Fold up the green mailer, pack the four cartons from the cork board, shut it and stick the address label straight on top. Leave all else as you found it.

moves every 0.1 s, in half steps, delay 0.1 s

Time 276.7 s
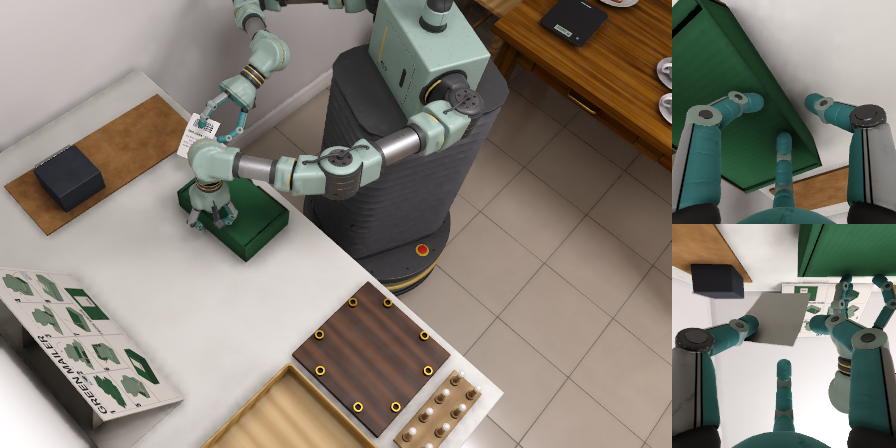C560 R456830498440542432551455427059t500462647i533519647m467519647e474817604 L460852447497600497434496425049t500533647i528484647m472484647e532789443

R525504464503508501500 L500482500i506497502
R537506448503512503500 L500470500498496501500m497499500
R542506443503512503500 L500462500i502499500m501499500
R544504442503512501500t500500499 L501458502i497501499
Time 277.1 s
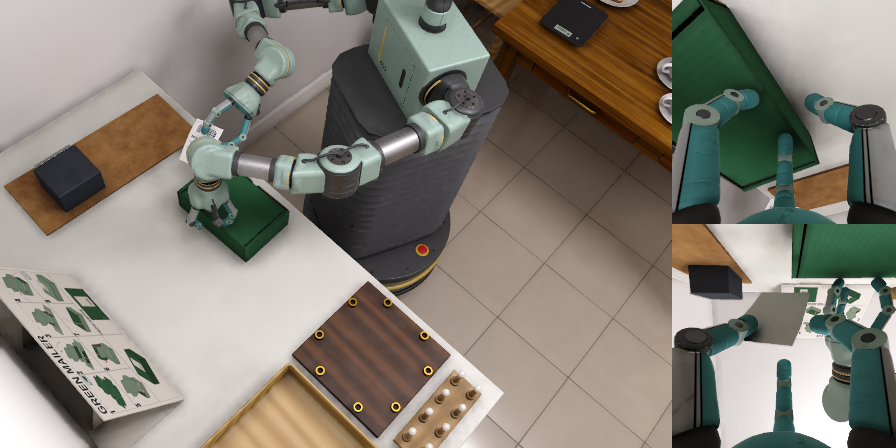C560 R459831493437543435548456424060t500462647i533519647m467519647e474818598 L460850446497600496435495424055t500533647i533482648m469483647e532788443

R542506443503512501500 L501462502i496502499m502500500
R540506444504512500500e516510405 L500464500i496502499
R542506443504514500500e519508403 L500468500
R542506443504514500500e521504407 L502476499
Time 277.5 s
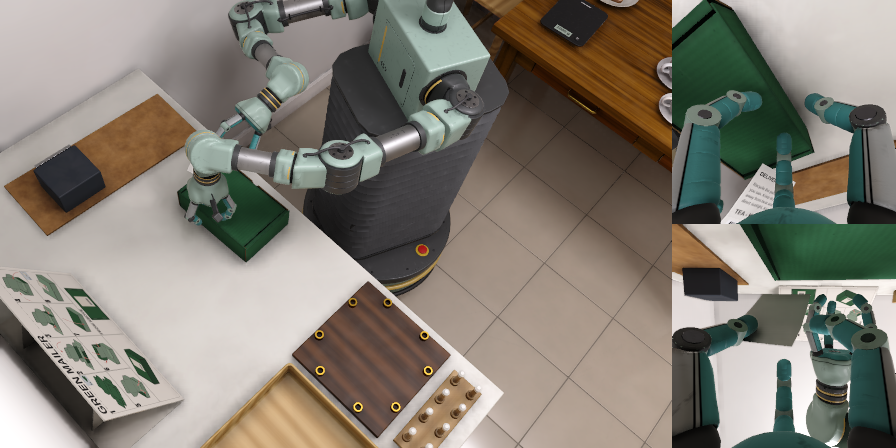C560 R465832484433544440543457420060t500462646i533519647m467519647e476821583 L459845446497600496435495424051t500533647i530483647m470483647e532785444

R542506443503512501500e528510408
R542506443503512501500t500500501e532512411
R540506444503512501500
R540506444503512501500t500501501
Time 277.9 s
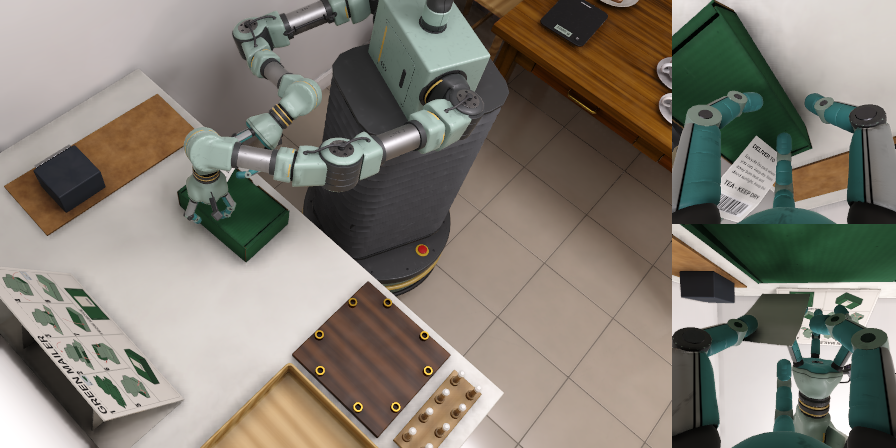C560 R471834475429545446538459417060t500462646i533519647m467519647e480822568 L459843446497600496435495424050t500533647i529484647m471483647e532783445

R540506444503512501500
R540506444503512501500
R539508447503512501500
R529516458503510501500
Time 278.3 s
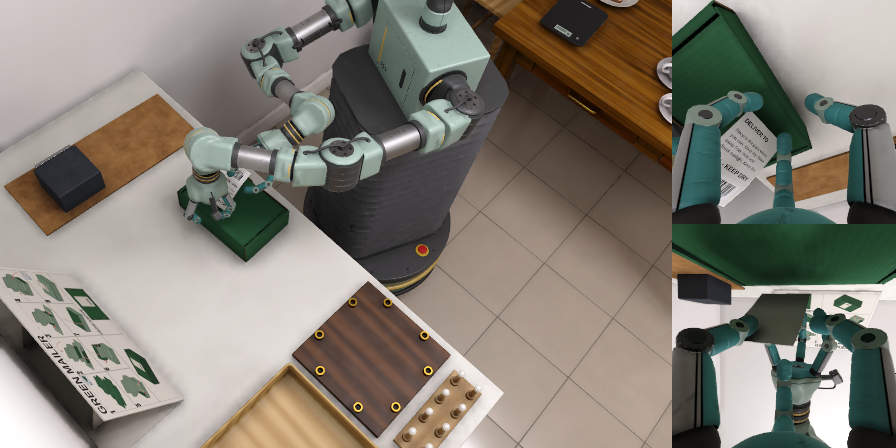C560 R477835466425545451532461414059t500463647i533519647m467519647e486824555 L459843446497600496435495424050t500533647i529484647m471483647e532783445

R520524471 L504498505
R509532487t500500499e511506486 L509504511
R505534497 L515512519
R504536505t500499499 L521518526
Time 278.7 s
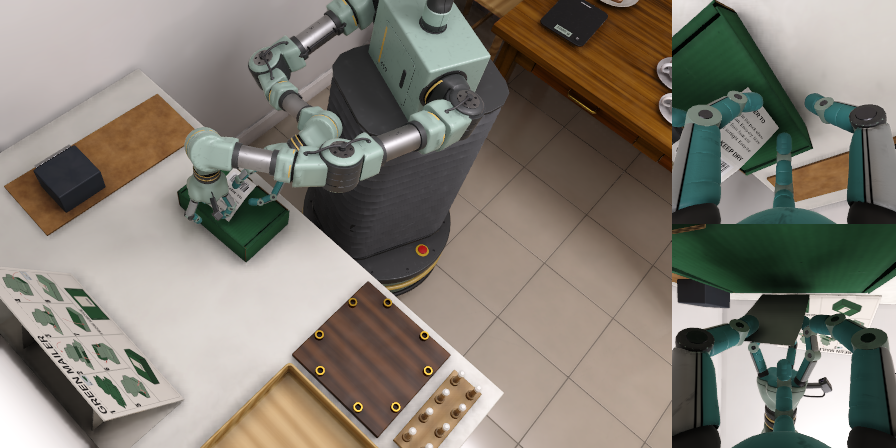C560 R479839461423545455529462412059t500463647i533519647m468519647e491827547 L460843446497600496435495424050t500533647i529484647m471483647e532783444

R507534510500500500500t500499500 L523520527
R509534511 L526522528
R509530511 L524520529
R506522508 L519514522
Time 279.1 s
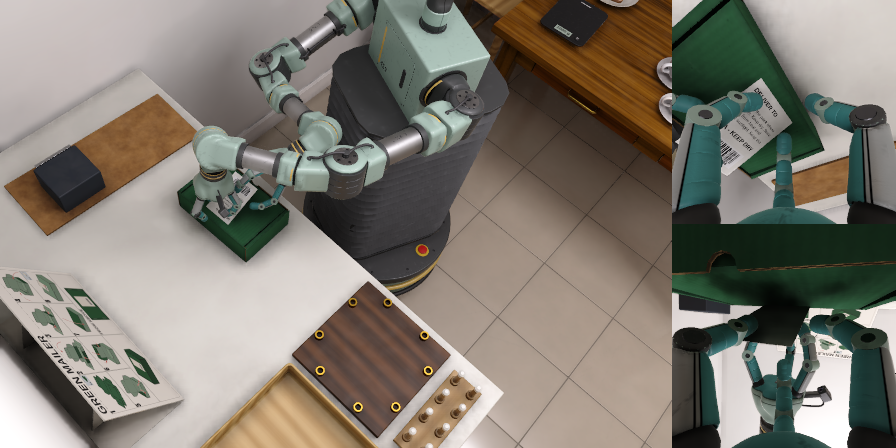C560 R480845462423545455529462412060t500462646i533519647m467519647e492829548 L463847450497600496435495424050t500533647i529484647m471483647e534784441

hold
hold
hold
hold
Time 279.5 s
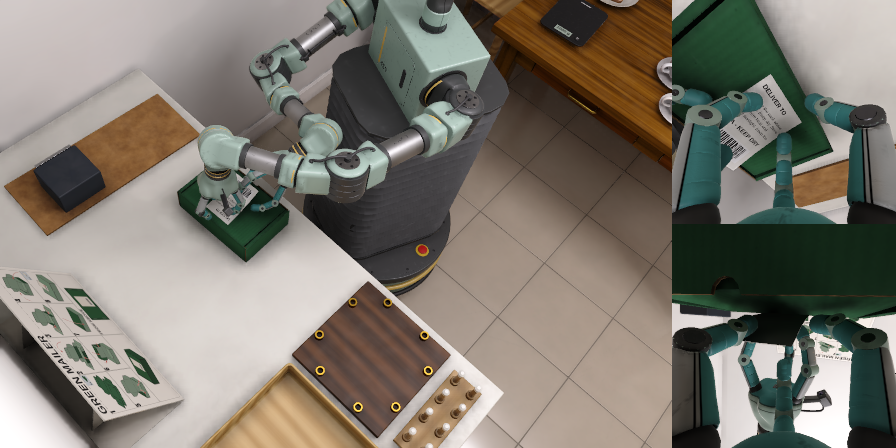C560 R481847462423545455529462412060t500462646i533519647m468519647e492831549 L464848452497600496435495424050t500533647i529484647m471483647e535785439

L501506502
L501514502
L501522502
Rt500501501 L502524504
L502526504
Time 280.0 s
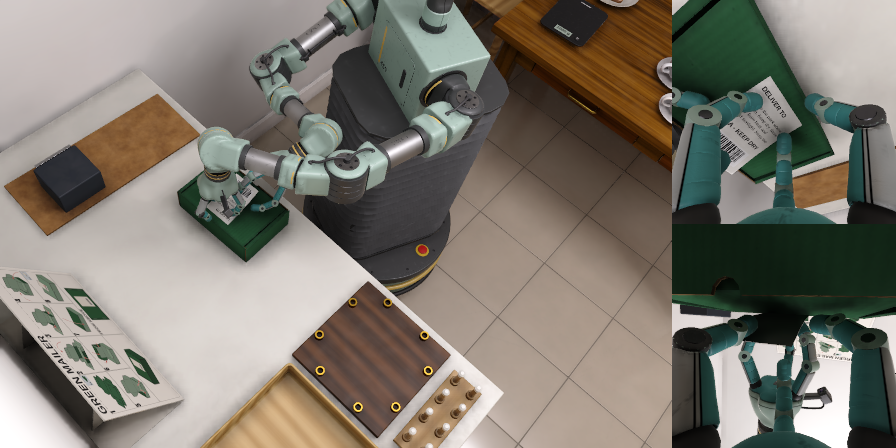C560 R481847462423546455529462412060t500462646i533519647m468519647e492831549 L464850452497600496435495424050t500533647i529484647m471483647e535787439

L503524503
L503518501m501500500
hold
R504496505t500500499 Li499499500m501500500
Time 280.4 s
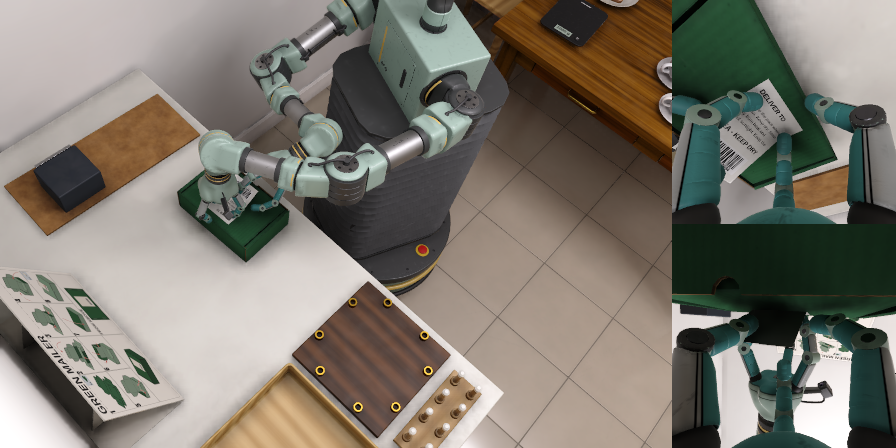C560 R481847462423545455529462412059t500462647i533519647m467519647e492831549 L464853452497600496435495424050t500533647i529484646m471484647e535788439

R505498506
R506498508
R509496511 Li499499501
R509496511
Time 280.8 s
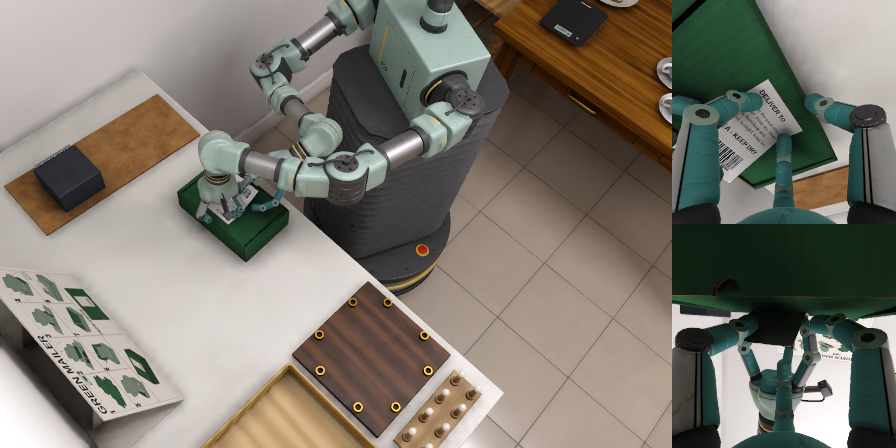C560 R481848463424545454530462412059t500462647i533519647m468519647e492831550 L464853452497600497435496424050t500533647i529484646m471483646e535788440

R510496513t500500499 Li499499502m501501501
R509496511 Li499500502
R510496513
Lm501503501
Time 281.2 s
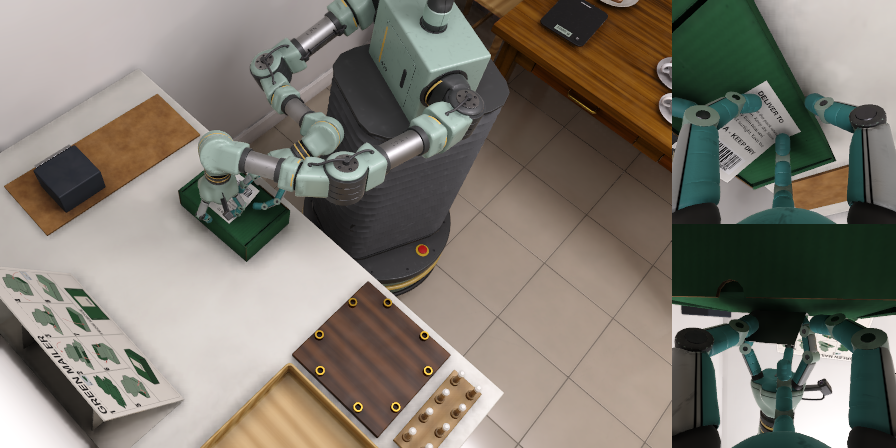C560 R482848464424545454530461413059t500463647i533519647m468519647e492832550 L464853452497600497435496424051t500533647i528482646m471481646e535788440

Lm501503501
Li500500502m501503501
Rt500500501
hold
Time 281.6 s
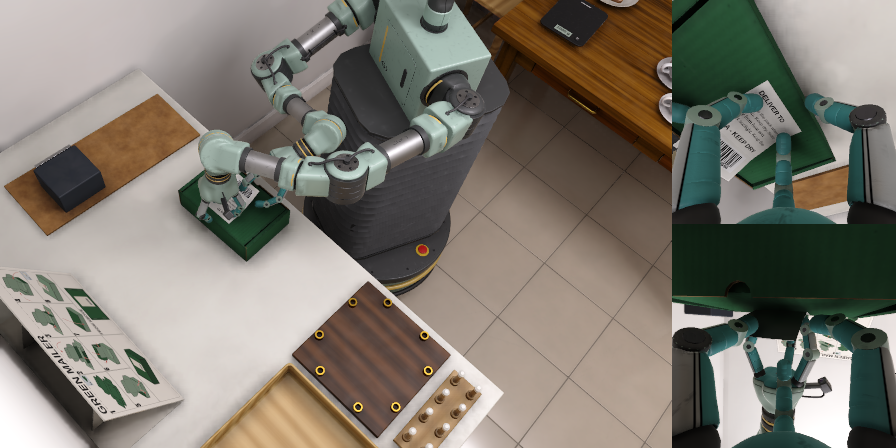C560 R483847465423545454529462412059t500462646i533519647m468519647e493833550 L464853453497600497435496424049t500533647i528484646m472483647e535788440

hold
Li501500501
hold
hold
R498500501
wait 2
R498498501 Li501499501m500503500
hold
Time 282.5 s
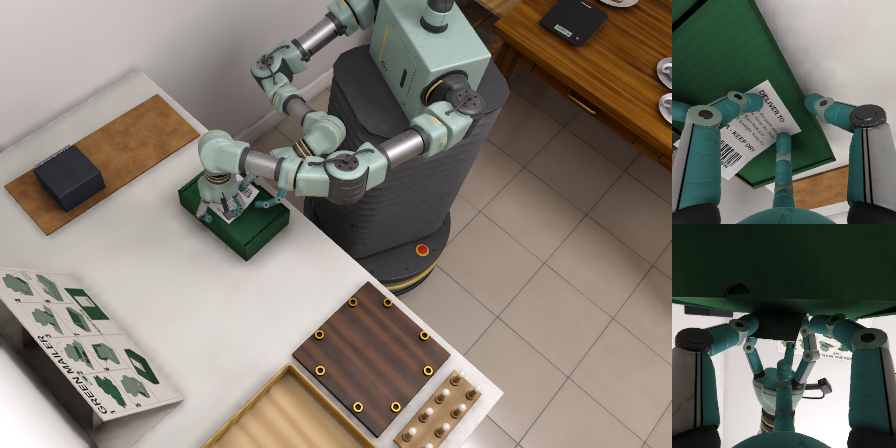C560 R483847465423545455529462412059t500462647i533519647m468519647e493833550 L464853453497600497435496424049t500533647i528484646m472483647e535788440

hold
R503498503 Lm499503501
R505500506
R509500509
R509500511500502500500e501504502
R509500511 Li502499502
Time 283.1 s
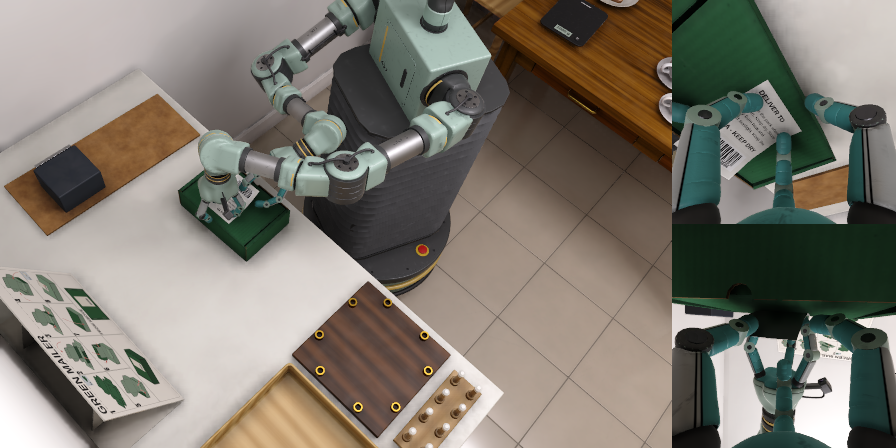C560 R483847465423545455529462412059t500462647i533519647m467519647e493834551 L464853453497600497435496424049t500533647i528484646m472483646e535788440

R510500513
R513500514
R515500517
R518498520
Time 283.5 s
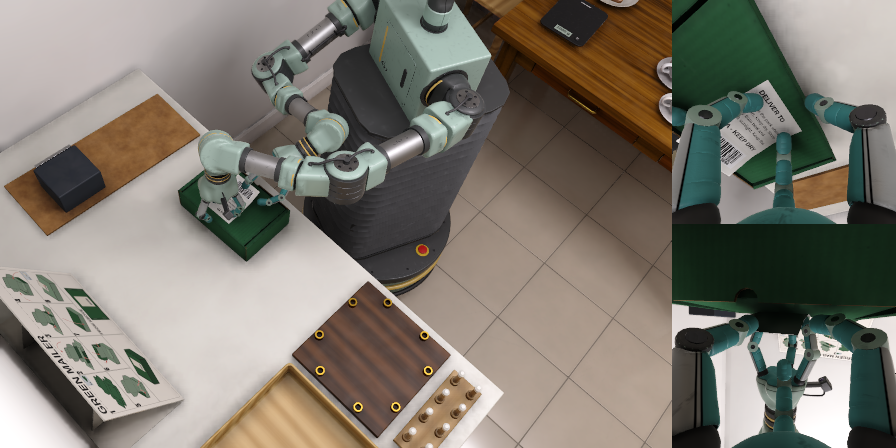C560 R485848467423545455529462412059t500462647i533519647m467519647e493835551 L464853453497600497435496424049t500533647i528484646m472484647e535788440

R520496524
R521496526 Li502498502
R520496524
R515496517 Lm498502501
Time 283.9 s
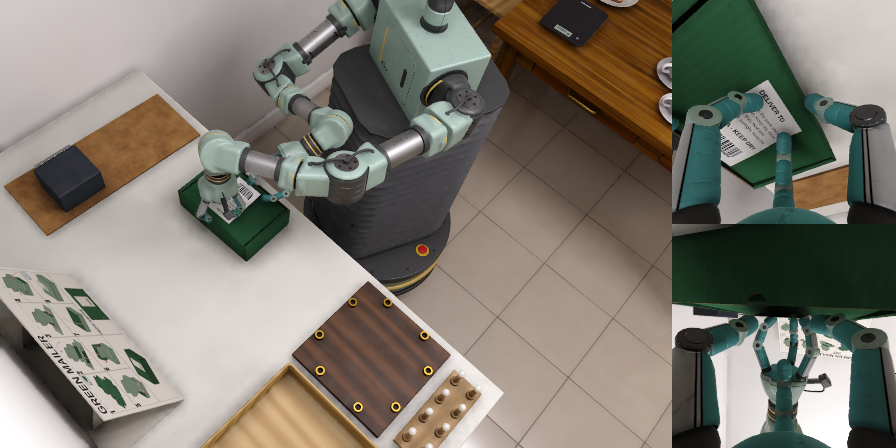C560 R488848471423545455529462412059t500462647i533519647m468519647e495839552 L464853453497600497435496424049t500533647i528484647m472484647e535788440

R509498511
R504498505 Li503498501
Lm498502500
hold
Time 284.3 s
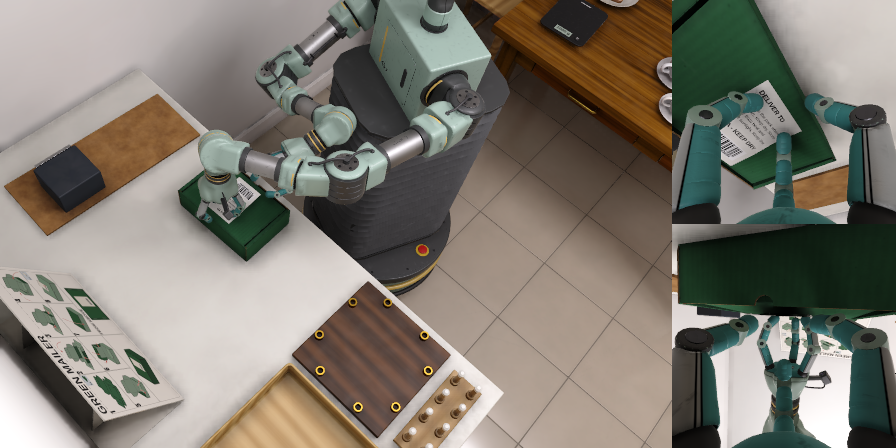C560 R489847473423545455529462412059t500462647i533519647m467519647e496842553 L464853453497600497435496424049t500533647i528484647m472483647e535788440

Li503498502
R498496505
R481478526500494500500e468476530 L502510499
R461458549500486500500 L503506501m498503501
R439444568500482500500 L502500504500500500500
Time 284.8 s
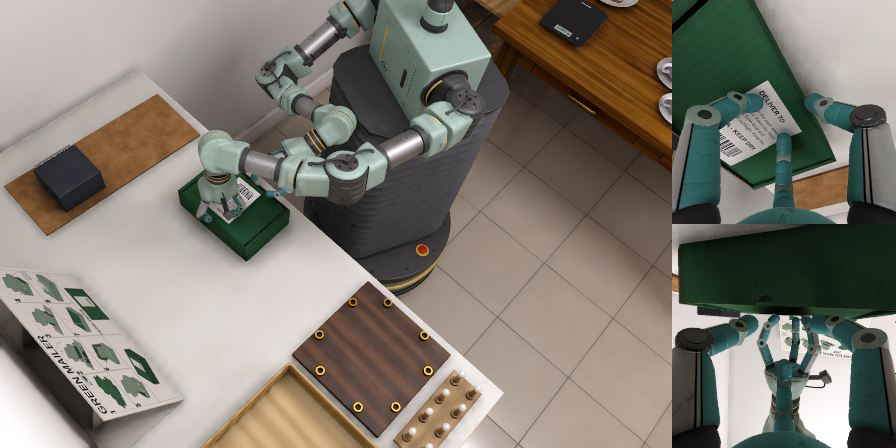C560 R489847473423546455529462412059t500462647i533519647m468519647e495841553 L464853452497600497435496424049t500533647i528484646m471483646e535788440

R424442575500478500500 L502494504500502500500i504497502
R416444576500478500500 L503486505502502499500m499502501
R413446573500478500500 L508478507502502499500i504497502m499500501
R411446574500478500500 L516478515504500498500i503498501m501498500
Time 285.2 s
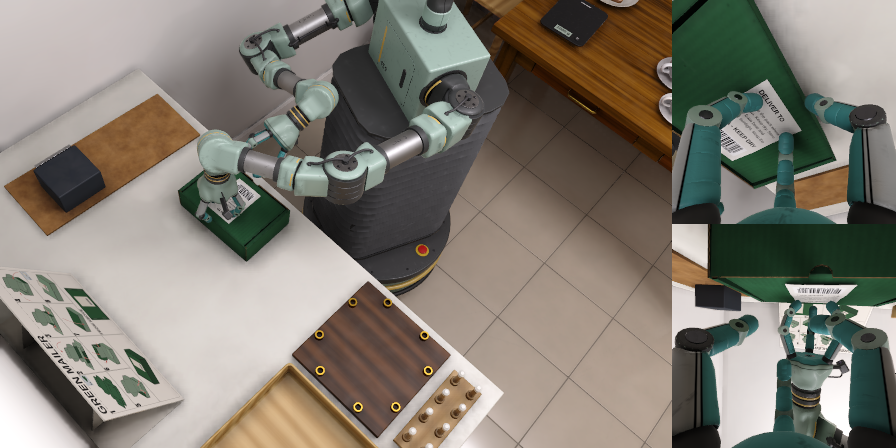C560 R478839483428546447538462416059t500462647i533519647m468519647e483831569 L464852453498600497435497424050t500533647i529483647m470486647e535788440

R411448574500478500500 L522482523i499501499
R410448572498478501500e471434648 L527492530i497502498
R413452569498480501500 L527496530501500497500
R435464550498484501500 L521498521
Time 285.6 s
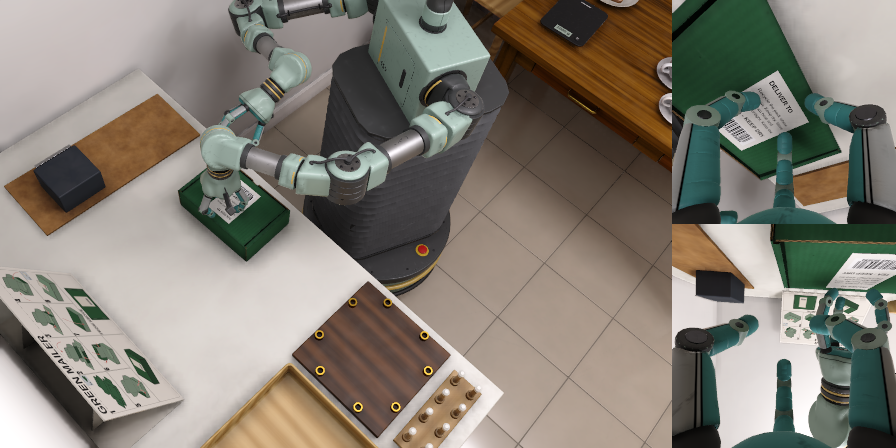C560 R464832494435546439547462420059t500462647i533519647m468519647e475821592 L467850455499600499435498424051t500533647i530482647m471484647e536786438

hold
L507498506502500499500
R499496503
hold
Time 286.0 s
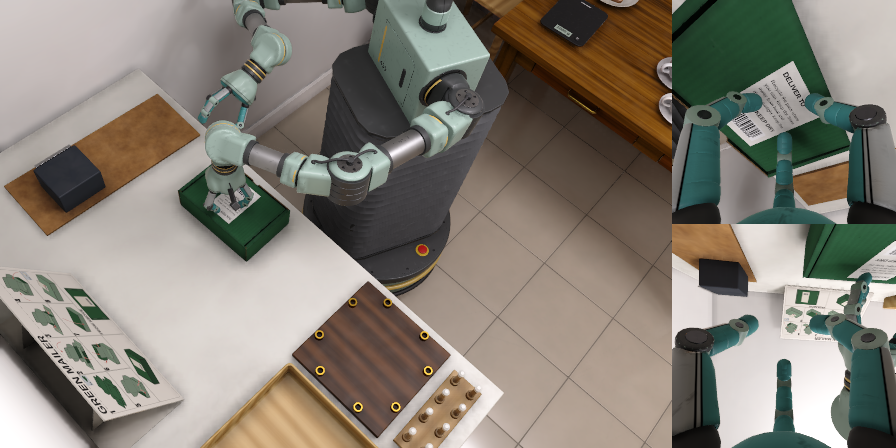C560 R456827500439545435553462424059t500462647i533519647m468519647e474815604 L469850458500600499434499424050t500533647i529483647m471484647e537786438

hold
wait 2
R504498500
R506498499
hold
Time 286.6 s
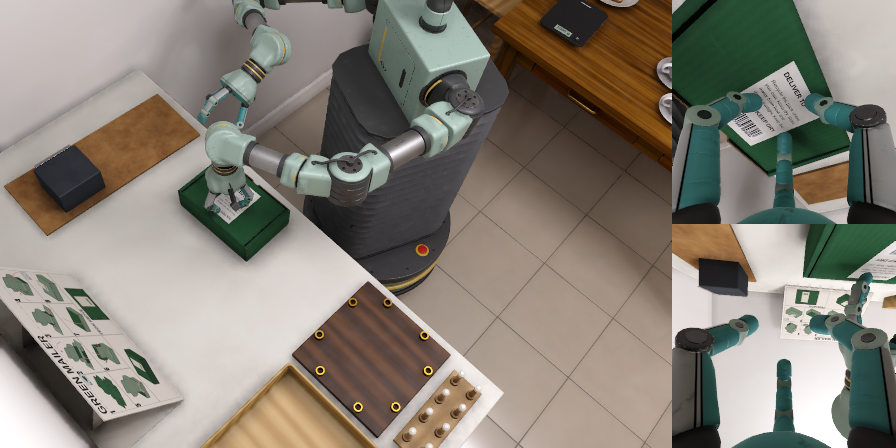C560 R456827500439545435553462424059t500462647i533519647m468519647e474815605 L469850458500600500435500424050t500533647i529483647m471484647e537786438

hold
hold
R503498501
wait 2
L503506501
L503512501
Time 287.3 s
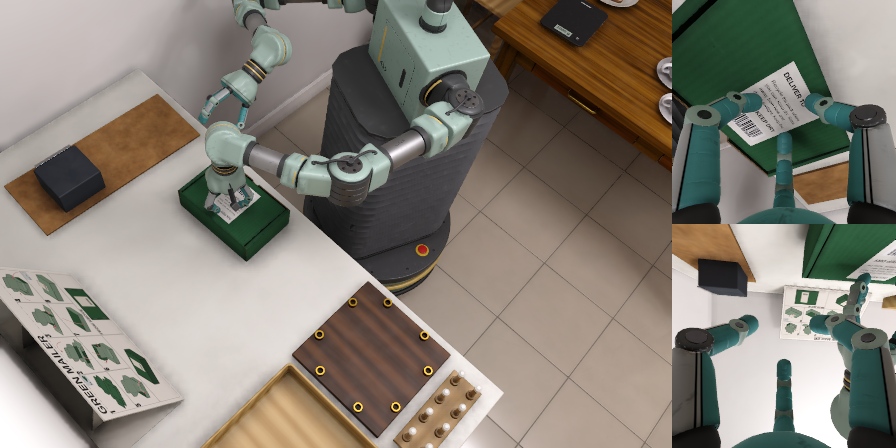C560 R456828500439545435553462424059t500462647i533519647m468519647e474815604 L469850458500600500435500424050t500533647i529483647m471484647e537786438

L503520501
L503518503
L504502505
L507482506
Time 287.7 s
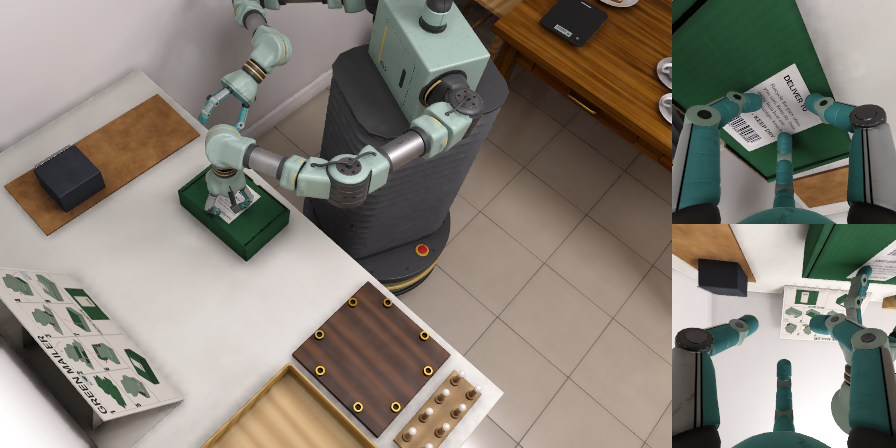C560 R456828500439545435553462424059t500462647i533519647m468519647e474815604 L469853458500600500435500424050t500532647i529483647m471484647e537788437

L513480514
L520484519
L520498519
L515508513
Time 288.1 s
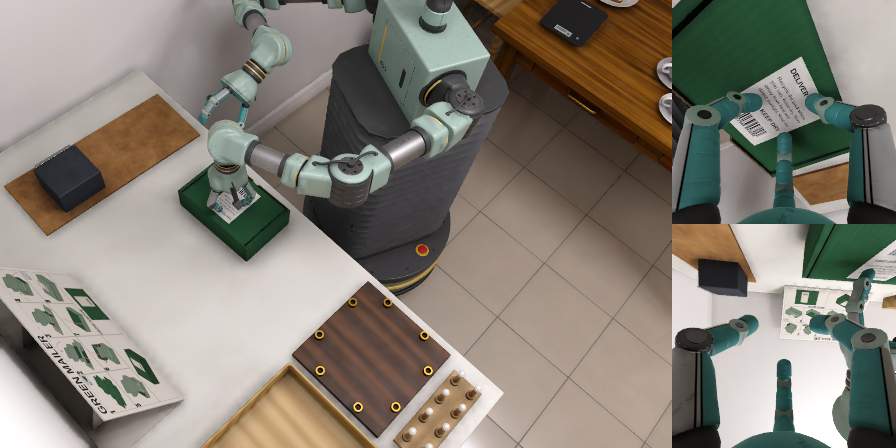C560 R456828500439545435553462424059t500462647i533519647m468519647e474815604 L471851460500600500434500424050t500533647i529483647m471484647e537787437

L508516507
L504516505
L504500505
L507482506
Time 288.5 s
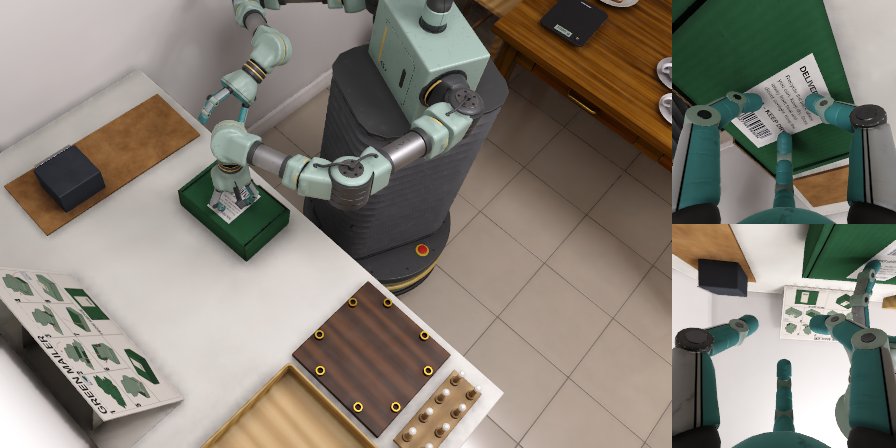C560 R456828500439545435553462424059t500462647i533519647m468519647e474815604 L472853461500600500435499424050t500533647i529483647m471484647e538788436

L515480513
L521484521
L521498521
L514508516
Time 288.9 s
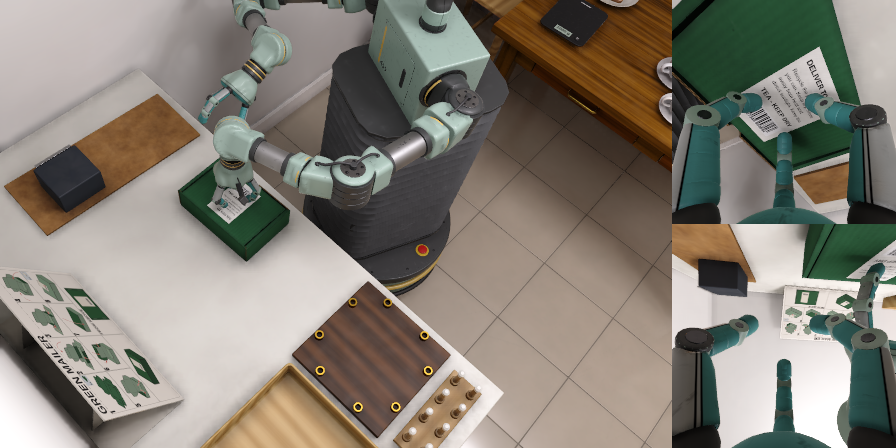C560 R456828500439545435553462424059t500462647i533519647m468519647e474815604 L474851463500600500435500424050t500533647i529483647m471484647e539786436

L508516507
L504516505
L506500504
L507482506
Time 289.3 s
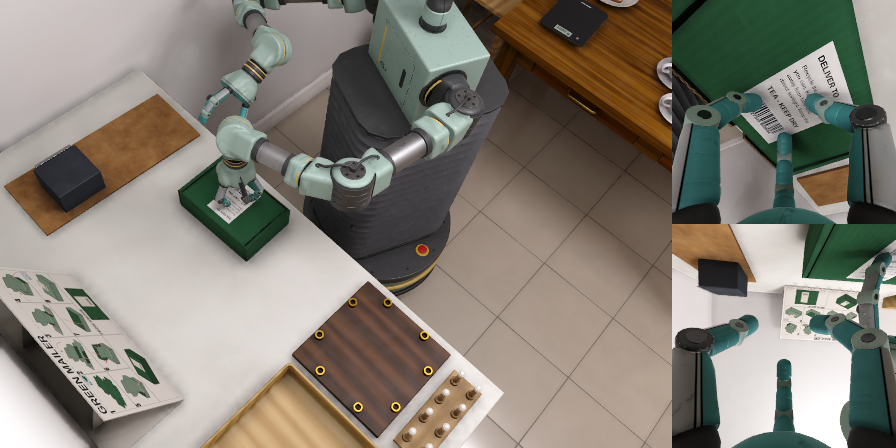C560 R456828500439545435553462424059t500462647i533519647m468519647e474815604 L475853465500600500435499424050t500533647i529483647m471484647e539788435

L516480515
L521484521
L521498521
L514508516
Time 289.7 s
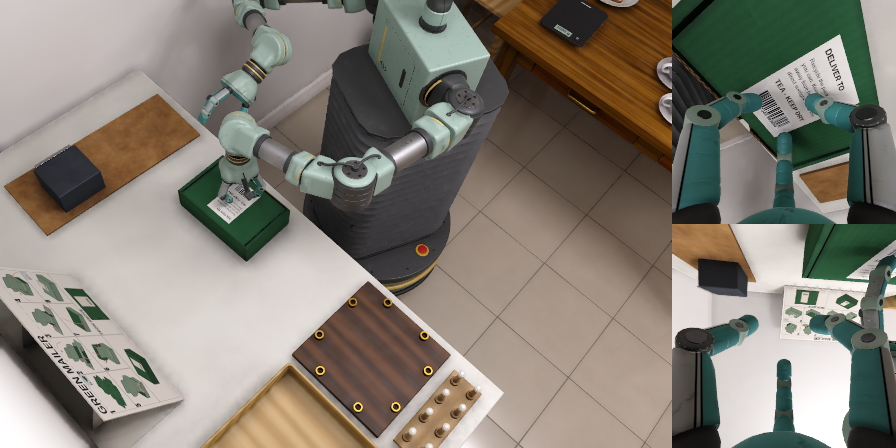C560 R456828500439545435553462424059t500462647i533519647m468519647e474815604 L477851467500600500434499424050t500533647i529483647m471484647e539786435

L508516507
L504516505
L506500504
L507474501
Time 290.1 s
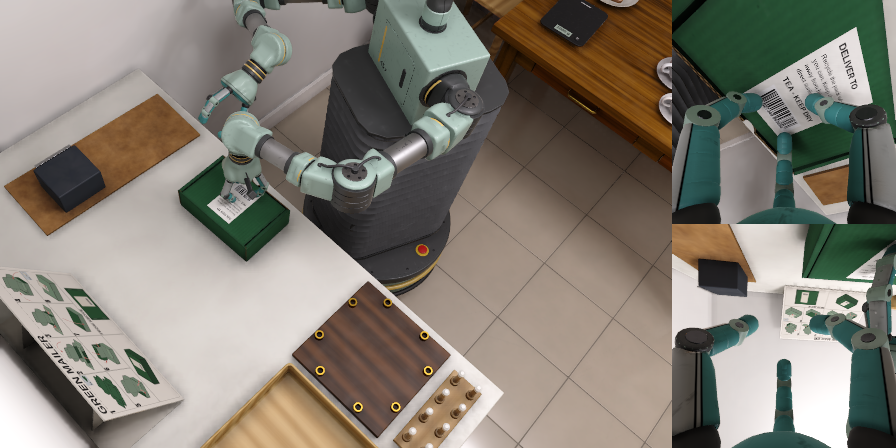C560 R456828500439545435553462424059t500462647i533519647m468519647e474815604 L478853468500600500435499424050t500533647i529483647m471484647e540788434

L517442484
L529416462t500504500i503499500m497497500
L550412437t500513500i511494500m490493500
L570424422t500517500i515492500m486491500
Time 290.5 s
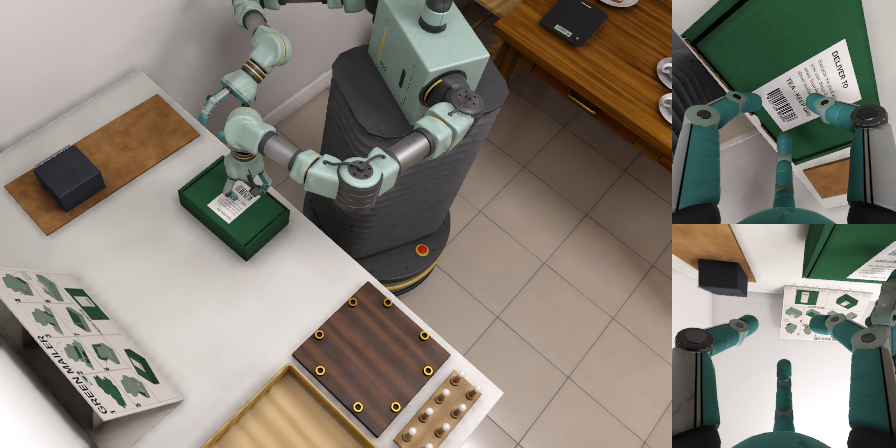C560 R456828500439545435553462424059t500462647i533519647m468519647e474815604 L480845465500600500435499424054t500535647i530482647m469483647e542784433

L584438411
L591448405500500500500
L594452404
L596456403
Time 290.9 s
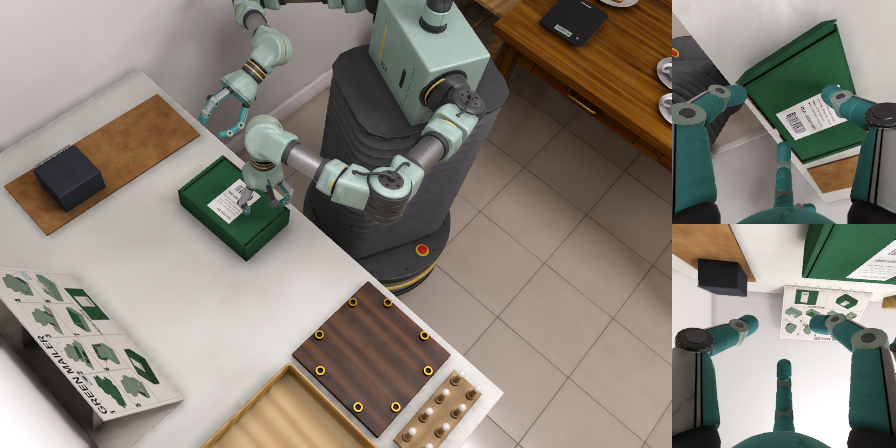C560 R456828500439545435553462424059t500462647i533519647m468519647e474815604 L492835452499600500435499424084t500550647i543475647m457475647e555777423

L596456403
L596456403
L594456404
L591458410
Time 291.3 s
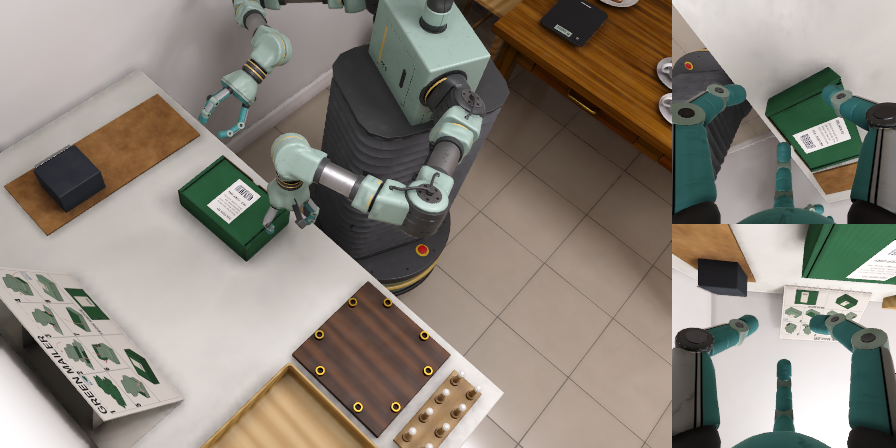C560 R456828500439545435553462424059t500462647i533519647m468519647e474815604 L507829436499600500435499424085t500550647i544475647m457475647e572774415

L567468434
hold
hold
hold
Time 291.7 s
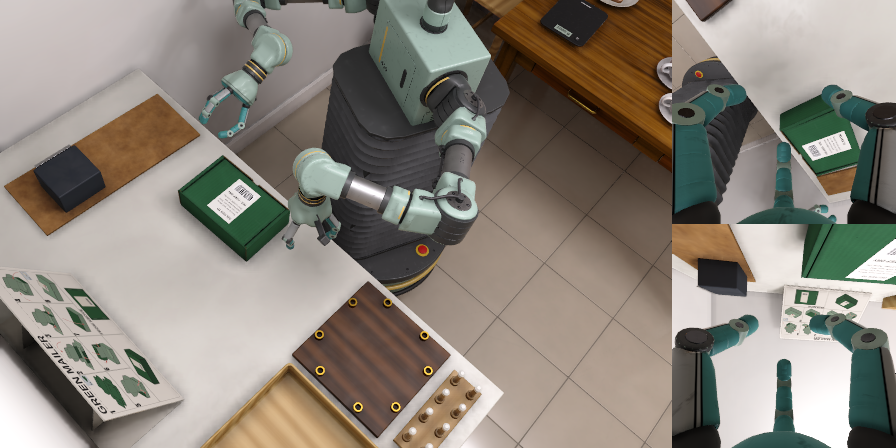C560 R457827500439545435553462424059t500462647i533519647m468519647e474815604 L517825426499600500434499424085t500550647i544475647m457475647e586773411

hold
hold
L503496503
hold
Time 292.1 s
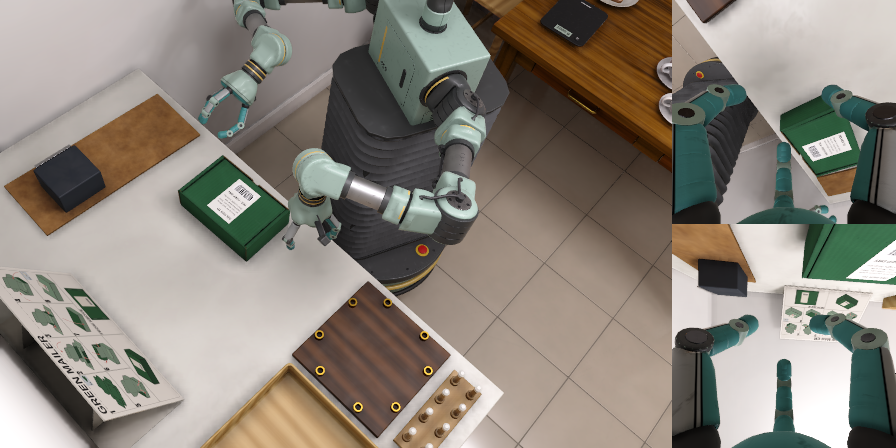C560 R456828500439545435553462424059t500462647i533519647m468519647e474815604 L517824426499600500435499424085t500550647i544475647m457475647e586773411

hold
hold
hold
hold
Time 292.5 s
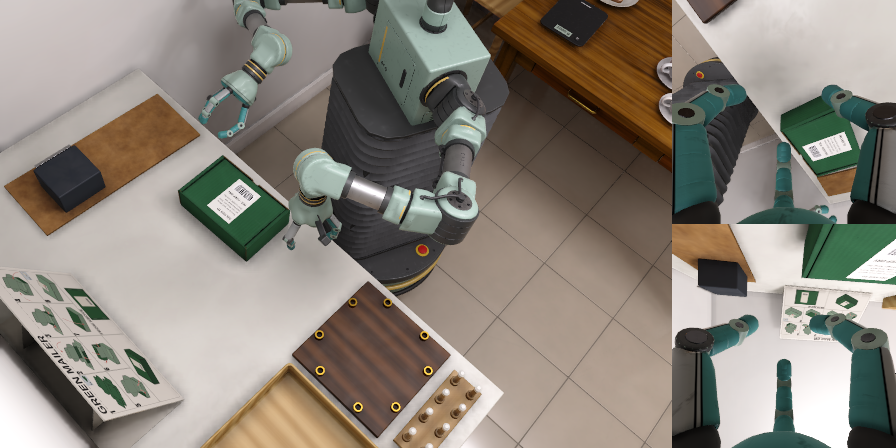C560 R456828500439545435553462424059t500462647i533519647m468519647e474815604 L517824426499600500435499424085t500550647i544475647m457475647e586773411

hold
hold
hold
hold
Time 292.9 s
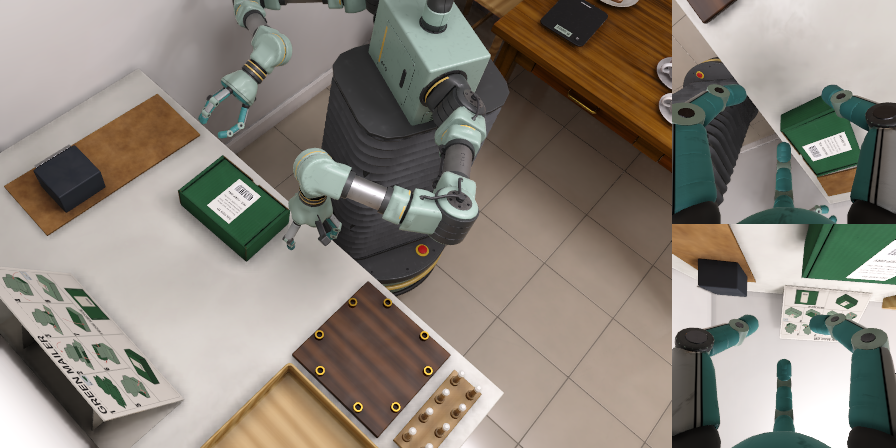C560 R456828500439545435553462424059t500462647i533519647m468519647e474815604 L517824426499600500435499424085t500550647i544475647m457475647e586773411

done
